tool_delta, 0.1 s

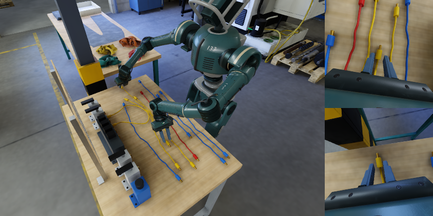R -326 838 1105, -30 87 39, 78 -1 62, 25. L 3 840 607, 24 87 -44, -87 -1 -49, 25. Base. Camera 870, -2 70 71, 100 2 0

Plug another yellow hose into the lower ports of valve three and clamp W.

R500501514500500500500 L501500513500500500500 B500500500
